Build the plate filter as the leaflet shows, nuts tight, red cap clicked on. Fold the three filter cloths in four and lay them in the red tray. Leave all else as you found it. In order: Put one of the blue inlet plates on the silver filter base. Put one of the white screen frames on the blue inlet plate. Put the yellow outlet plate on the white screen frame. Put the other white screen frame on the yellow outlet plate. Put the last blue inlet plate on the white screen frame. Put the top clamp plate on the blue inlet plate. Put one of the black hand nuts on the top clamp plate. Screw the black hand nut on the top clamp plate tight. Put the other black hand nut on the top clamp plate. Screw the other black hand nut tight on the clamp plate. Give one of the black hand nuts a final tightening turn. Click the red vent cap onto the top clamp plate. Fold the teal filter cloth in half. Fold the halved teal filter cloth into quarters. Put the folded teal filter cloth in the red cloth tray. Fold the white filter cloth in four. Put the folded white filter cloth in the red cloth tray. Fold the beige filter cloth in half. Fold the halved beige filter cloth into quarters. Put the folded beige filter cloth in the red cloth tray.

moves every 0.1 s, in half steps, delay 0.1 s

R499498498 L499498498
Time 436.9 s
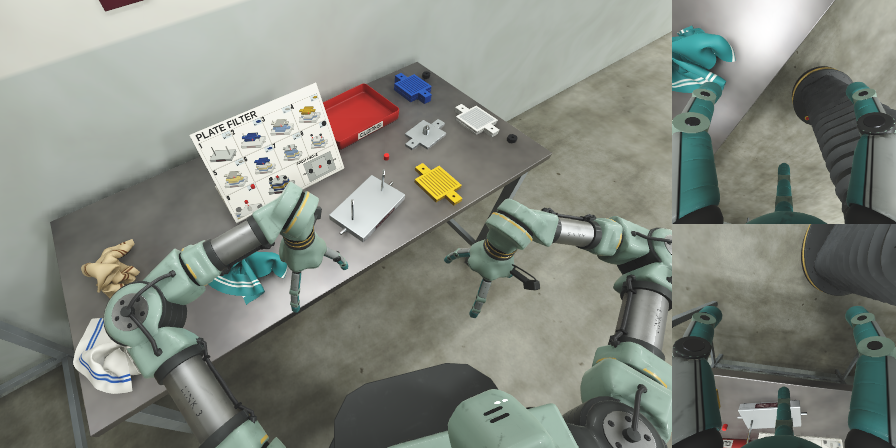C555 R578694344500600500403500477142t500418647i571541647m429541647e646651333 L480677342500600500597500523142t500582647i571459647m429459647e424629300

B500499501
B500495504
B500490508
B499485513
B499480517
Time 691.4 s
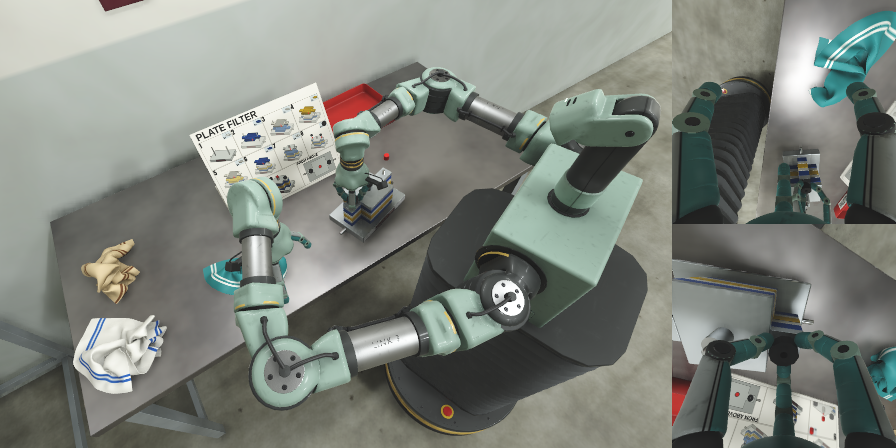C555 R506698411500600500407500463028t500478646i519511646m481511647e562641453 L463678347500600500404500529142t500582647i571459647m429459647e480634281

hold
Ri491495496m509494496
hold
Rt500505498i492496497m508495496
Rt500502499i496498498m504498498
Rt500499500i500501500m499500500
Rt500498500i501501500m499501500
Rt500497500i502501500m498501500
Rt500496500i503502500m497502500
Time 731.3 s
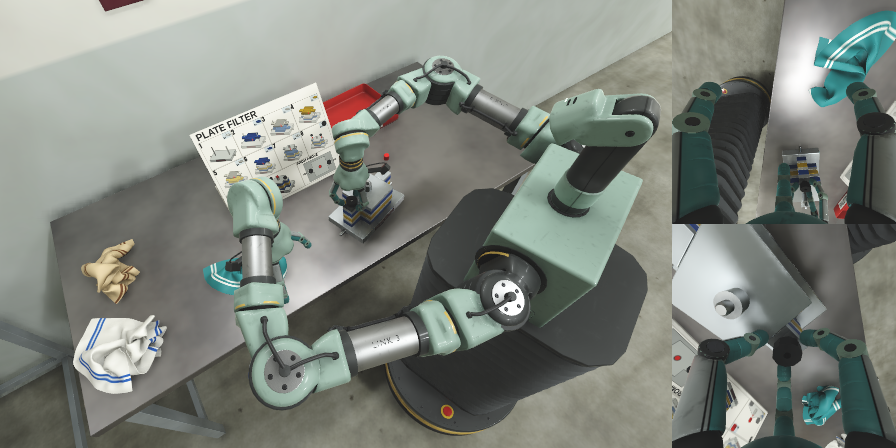C555 R505698410500600500464501407042t500471647i525515647m475515647e562632451 L463678347500600500404500529142t500582647i571459647m429459647e480634281

R503496501500360500500
R503496501500354500500
R502498499500352500500
R504498499500352500500
R504498500500350500500
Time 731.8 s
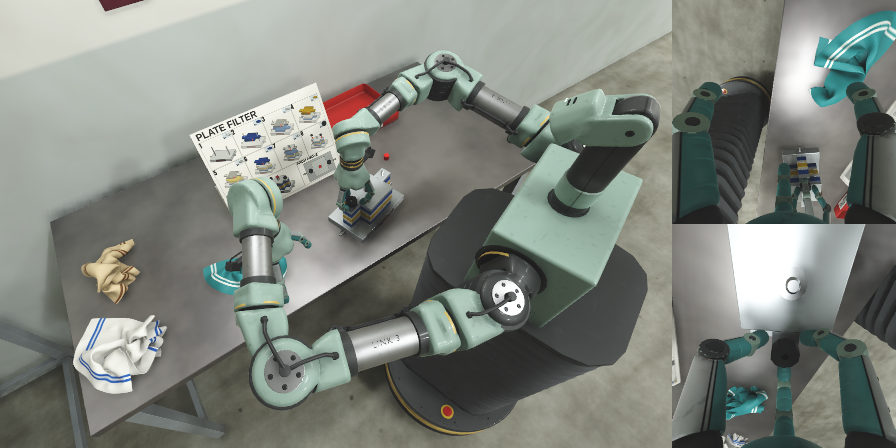C555 R505698410500600500558500419042t500471647i525515647m475515647e563628451 L463678347500600500404500529142t500582647i571459647m429459647e480634281

R504496500500350500500
R504498500500350500500
R503498501500352500500
R503496501500352500500
R503496501500352500500
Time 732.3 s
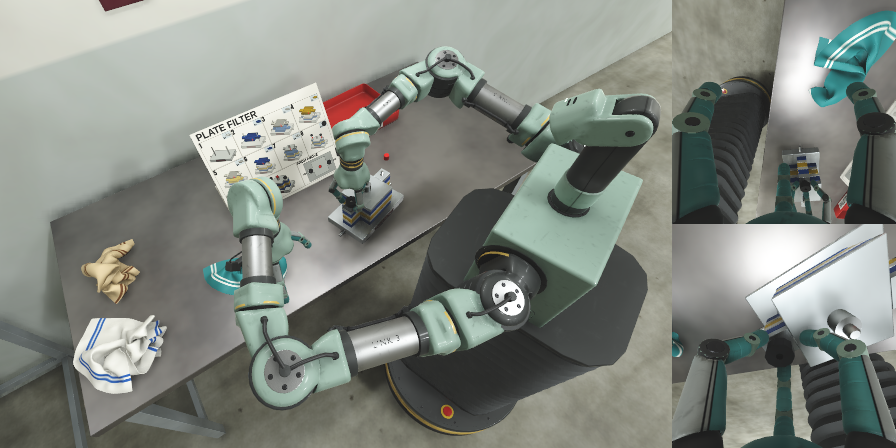C555 R506698410500600500600500495042t500471647i525515647m475515647e563626450 L463678347500600500404500529142t500582647i571459647m429459647e480634281

R504496500500352500500
R504498499500350500500
R504498499500350500500
R503498501500350500500
R503498501500358500500
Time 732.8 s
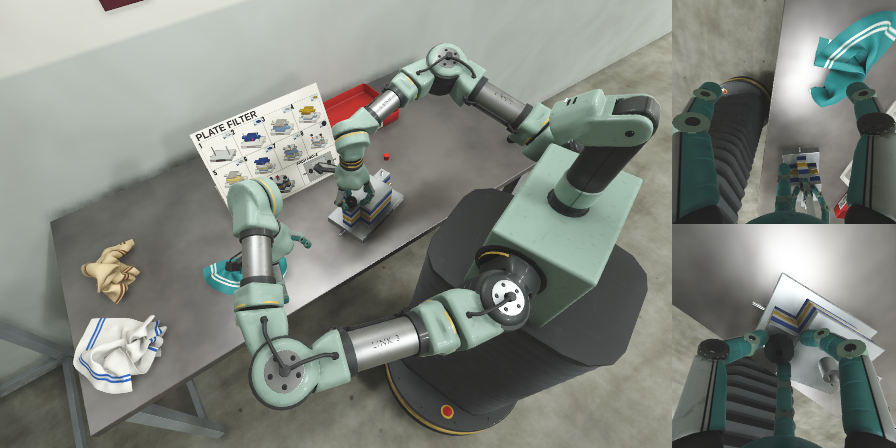C555 R505698410500600500550500587042t500471647i525515647m475515647e563623448 L463678347500600500404500529142t500582647i571459647m429459647e480634281

R504498500500396500500t500500499
hold
R504498500500476500500
hold
hold
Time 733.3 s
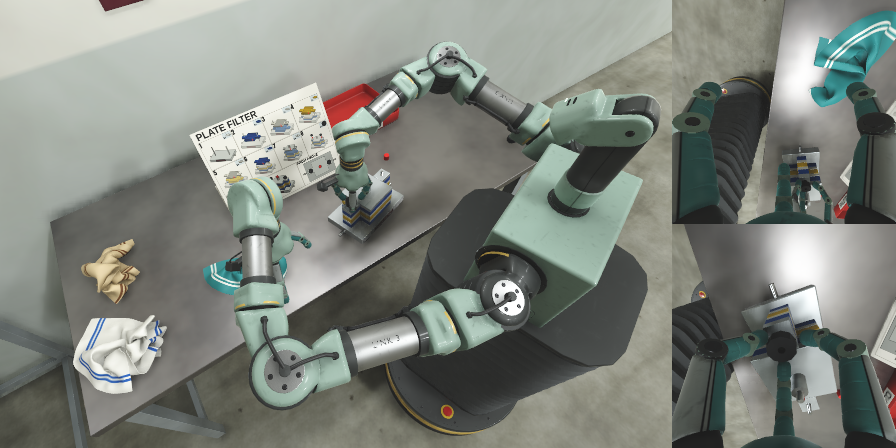C555 R505698410500600500497500600042t500471646i525515647m475515647e563622448 L463678347500600500404500529142t500582647i571459647m429459647e480634281

hold
hold
hold
hold
hold
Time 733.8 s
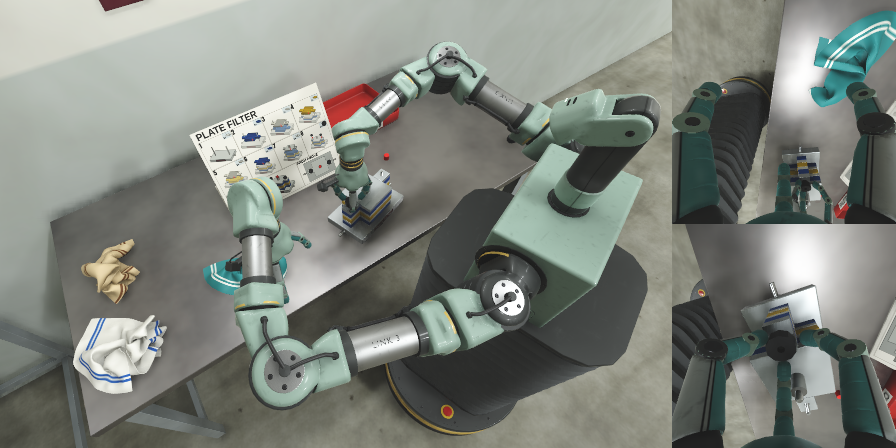C555 R505698410500600500496500600042t500471646i525515647m475515647e563622448 L463678347500600500404500529142t500582647i571459647m429459647e480634281

hold
hold
hold
hold
hold
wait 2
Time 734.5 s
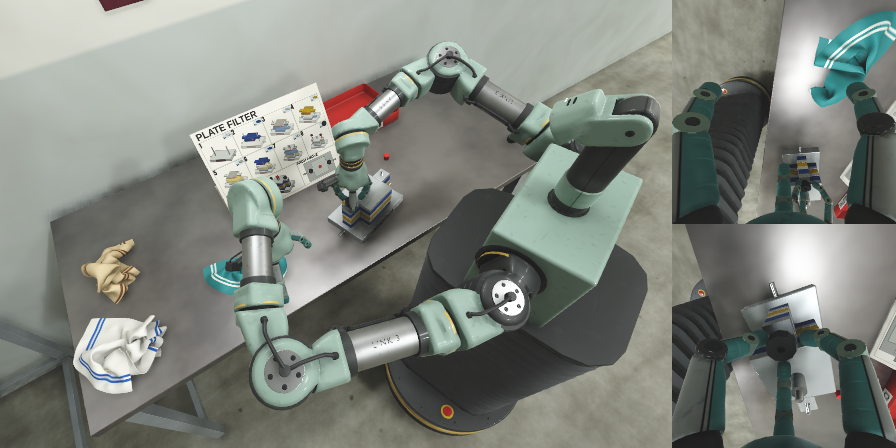C555 R505698410500600500496500600042t500471646i525515647m475515647e563622448 L463678347500600500404500529142t500582647i571459647m429459647e480634281

hold
hold
hold
hold
hold
hold
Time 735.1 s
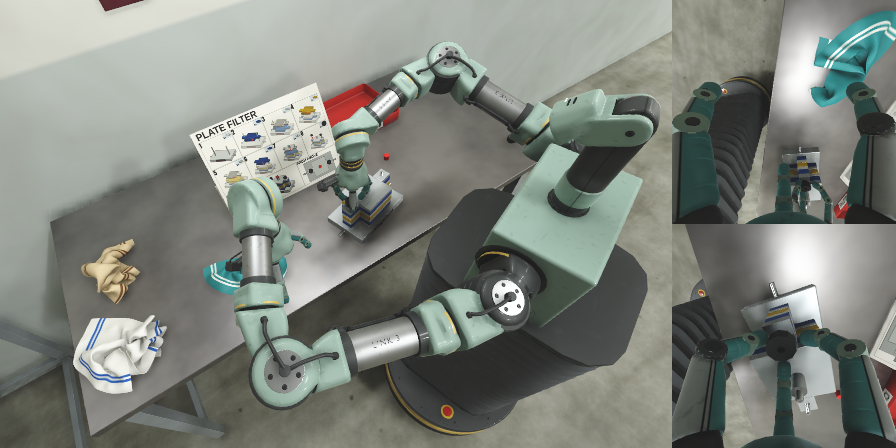C555 R505698410500600500496500600042t500471646i525515647m475515647e563622448 L463678347500600500404500529142t500582647i571459647m429459647e480634281

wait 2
Ri499499500m502499500
Rt500504501i496497500m505497500
hold
Rt500504500i496498500m505497500
Rt500499500i495498500m505497500
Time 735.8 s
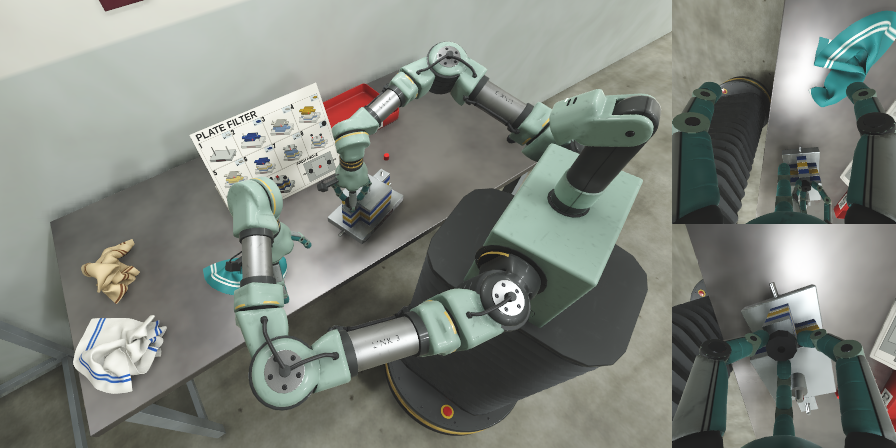C555 R506698410500600500496500600035t500473647i521512647m479512647e563622448 L463678347500600500404500529142t500582647i571459647m429459647e480634281

Ri496498500m505497500
Ri498499500m505497500
Ri500500499m505497500
Rt500500499m505497499
Rm503498499
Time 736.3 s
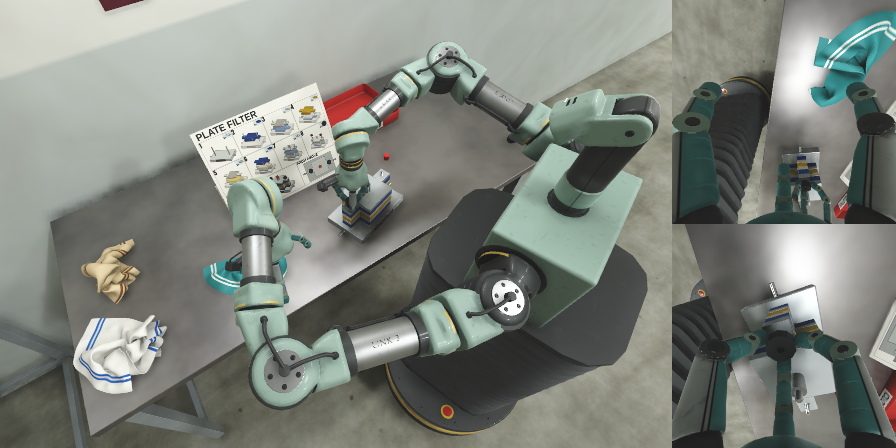C555 R505698410500600500496500600030t500471647i520511646m486509647e563622448 L463678347500600500404500529142t500582647i571459647m429459647e480634281

Rt500511496i488493495m511493493
R502496499t500521492i476486487m523487485
Rt500528487i468482478m530482475
Rt500525489i471484481m527483479
Rt500527487i469482478m529481476
Rt500530484i467480474m532480471
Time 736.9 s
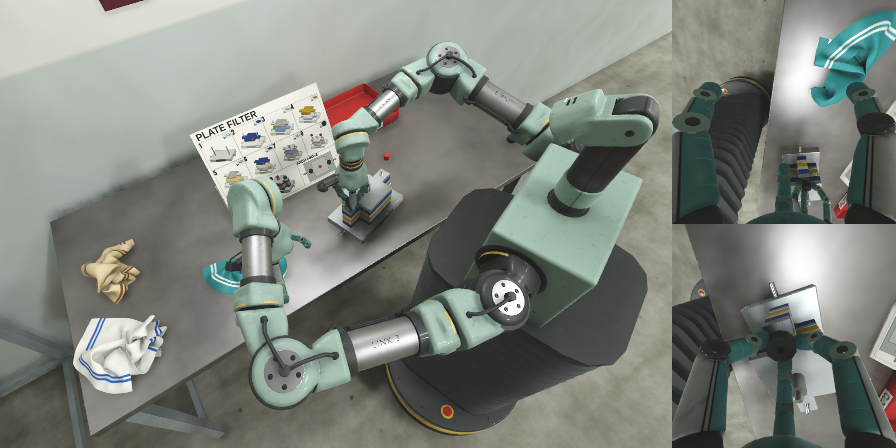C555 R505699410501600500496500600025t500474646i517511646m488508646e563622448 L463678347500600500404500529142t500582647i571459647m429459647e480634281

Rt500531483i465479472m533479469
hold
Rm533479470
hold
hold
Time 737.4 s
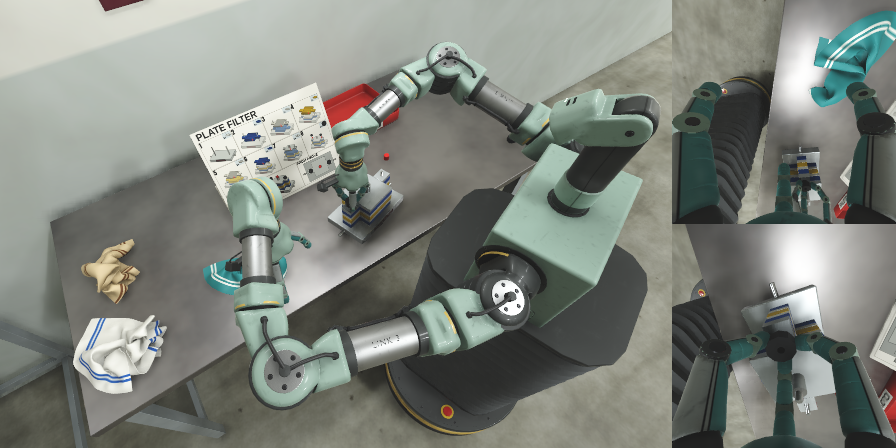C555 R505699410501600500496500600024t500474646i516511645m488508646e563622448 L463678347500600500404500529142t500582647i571459647m429459647e480634280

Ri467478473
R503494501500504500500
R503494501500512500500
R503496501500520500500
R503496501500526500500
R503494501501530502500
R503494501501530502500
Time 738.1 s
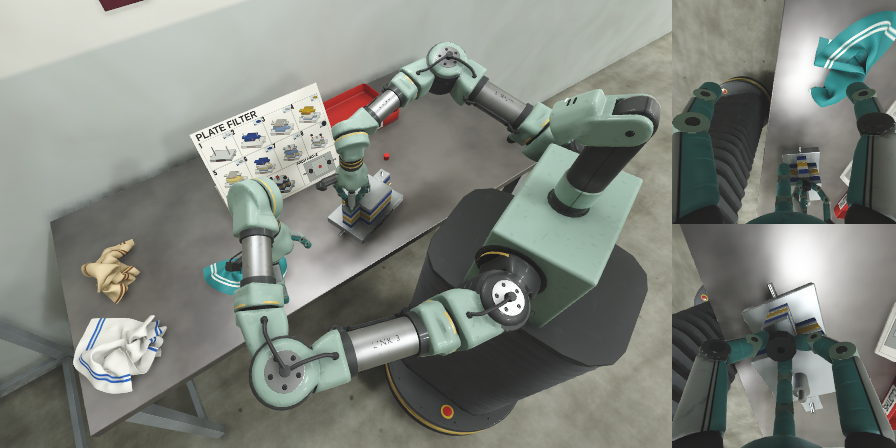C555 R506699410501600500504500600024t500474646i517511645m488508646e563623448 L463678347500600500404500529142t500582647i571459647m429459647e480634280

R503494501501530502500
R503494501500530500500
R501494502500532500500
R501494502500532500500
R501494502501532502500
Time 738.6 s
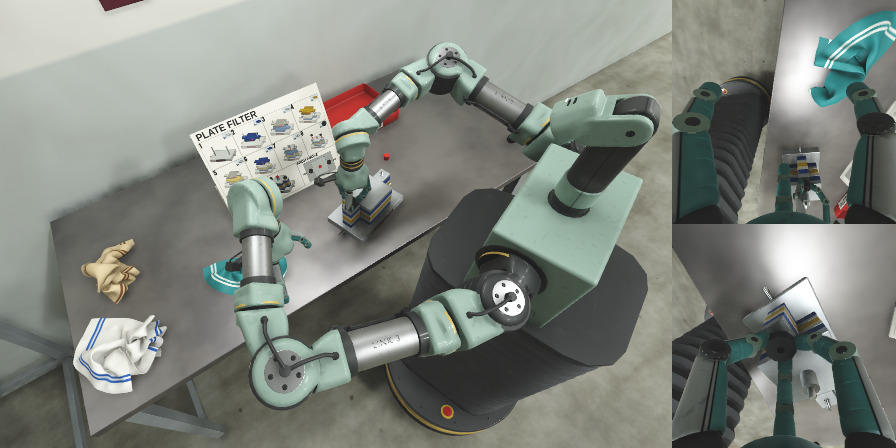C555 R506699410501600500523500597024t500474646i517511645m489508646e563623448 L463678347500600500404500529142t500582647i571459647m429459647e480634281

R501494502501530502500
R501494502501530502500
R499494503500530500500i467478473m532478471
R500494504500532500500
R500494504501532502500
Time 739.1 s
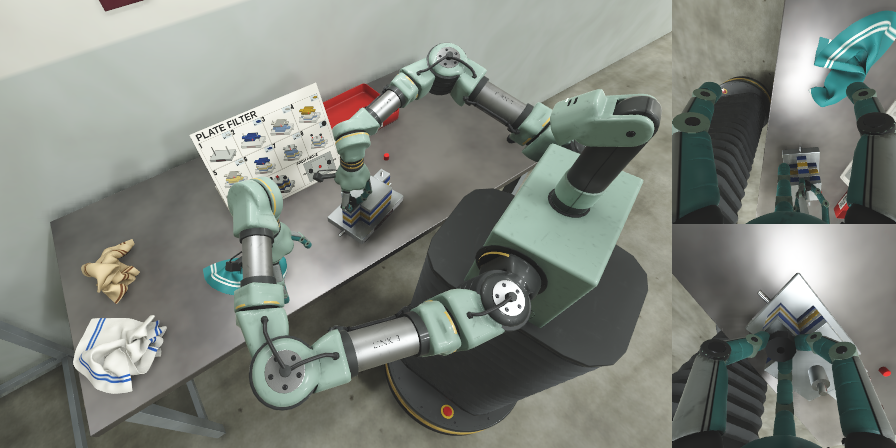C555 R506699410501600500542500591024t500474646i517511645m488508646e563623448 L463678347500600500404500529142t500582647i571459647m429459647e480634281

R500494504501532502500
R500494504501532502500
R500494504501532502500
R500494504503532501500
R500494504503530501500
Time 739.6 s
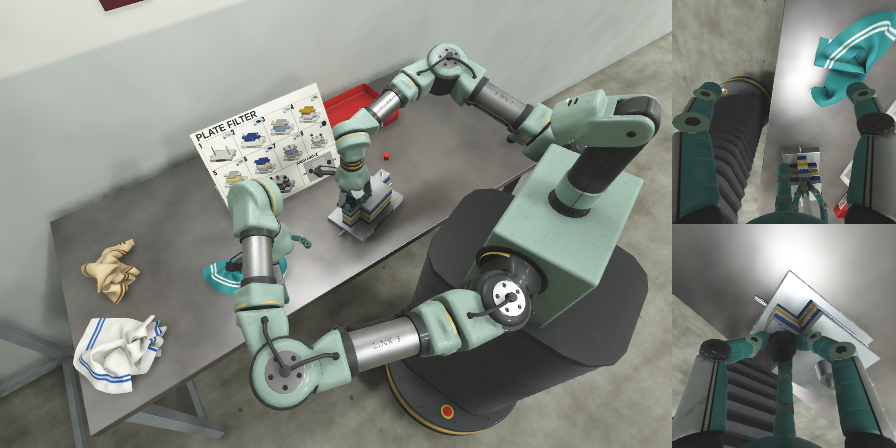C555 R506699410501600499559500581024t500474646i517510645m489508646e563624449 L463678347500600500404500529142t500582647i571459647m429459647e480634281

R500494504503524501500
R498494507500518500500
R498494507500514500500
R498494507500512500500
R500494506501512502500
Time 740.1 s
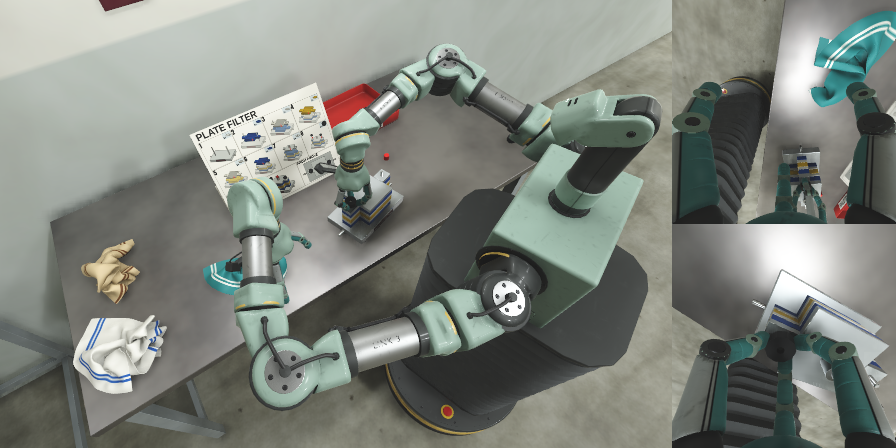C555 R506699409501600500570500571024t500474646i516511645m488508646e563624449 L463678347500600500404500529142t500582647i571459647m429459647e480634281

R500496506501514502500t500531482i468478473m531477471
R500496506501520502500
R500494506503526501500
R500494506503530501500
R500494506503532501500
